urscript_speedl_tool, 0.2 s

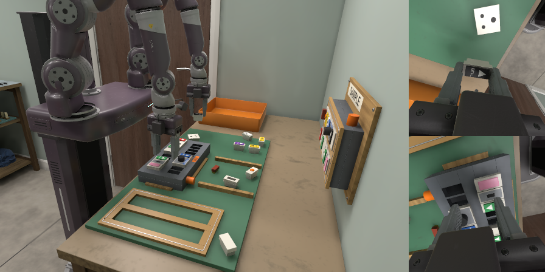R -111 380 738, 0 100 0, -92 0 40, 55. L -16 361 1081, 0 100 1, -99 0 13, 44. Base. Camera 481, 1 40 92, 100 -3 0

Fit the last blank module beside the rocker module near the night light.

speedl(in_tool([0.091, -0.125, 0.004, -0.02, -0.01, 0.37]), a=5) # right
rq_move(106) # right
speedl(in_tool([0.163, 0.010, 0.000, 0.01, -0.01, -1.29]), a=5) # left
rq_move(163) # left
set_base([0.000, 0.000, 0.00])
